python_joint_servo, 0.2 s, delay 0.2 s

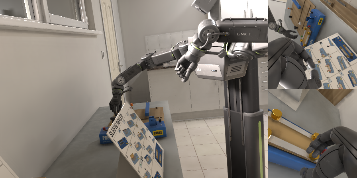R joints 66 70 -85 89 111 -40 -45, 518 -339 128, 0 3 -100, 67 74 3, 28, tips 13 19 104, 20 59 105, 5 60 105, -8 34 55, -18 33 50. L joints 124 76 -112 113 122 -64 -92, 471 269 368, 57 -2 -82, 34 92 21, 0, tips 15 -31 91, 16 -48 92, 6 -37 62, -8 -34 56, -18 -33 50. Torso joints 791. Base. Camera 1009 1031 535, -40 -90 -18, -90 42 -13
right.servo_j([1.146, 1.225, -1.492, 1.546, 1.933, -0.705, -0.787])
right.gripper.move(0.028)
right.move_thumb(0.013, 0.019, 0.104)
right.move_index(0.020, 0.059, 0.105)
right.move_middle(0.005, 0.060, 0.105)
right.move_ring(-0.008, 0.034, 0.055)
right.move_little(-0.018, 0.033, 0.050)
left.servo_j([2.157, 1.328, -1.946, 1.964, 2.129, -1.121, -1.611])
left.gripper.move(0.000)
left.move_thumb(0.015, -0.031, 0.091)
left.move_index(0.016, -0.048, 0.092)
left.move_middle(0.006, -0.037, 0.062)
left.move_ring(-0.008, -0.034, 0.056)
left.move_little(-0.018, -0.033, 0.050)
torso.move(0.791)
base.move(0.000, 0.000, 0.000)

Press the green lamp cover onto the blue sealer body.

right.servo_j([1.109, 1.161, -1.452, 1.238, 1.952, -0.675, -0.743])
right.move_thumb(0.013, 0.019, 0.105)
right.move_index(0.020, 0.060, 0.105)
right.move_little(-0.018, 0.033, 0.051)
left.servo_j([2.157, 1.327, -1.946, 1.963, 2.129, -1.121, -1.612])
left.move_middle(0.006, -0.037, 0.063)
left.move_ring(-0.009, -0.034, 0.056)
